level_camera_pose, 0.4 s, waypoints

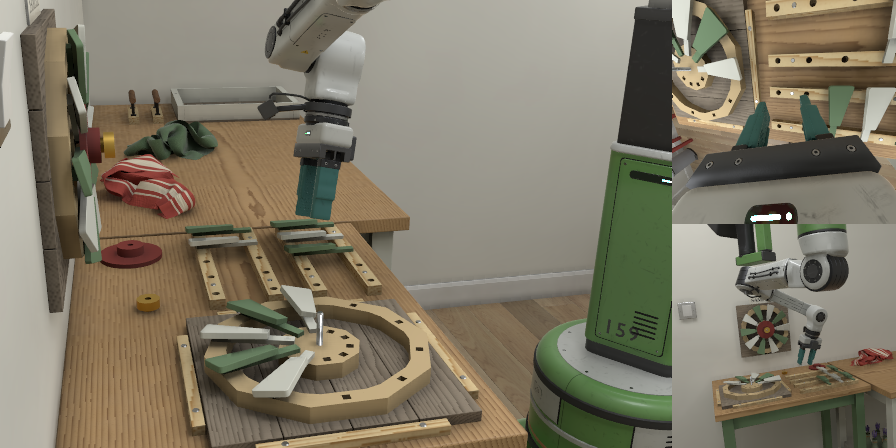R -24 366 1092, -12 95 -30, -42 23 88, 44. Base. Camera 483, 1 33 94, 100 -2 0
R494591523488595470458523588044 B500500500

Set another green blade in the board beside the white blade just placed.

R495602543483594471474524593044
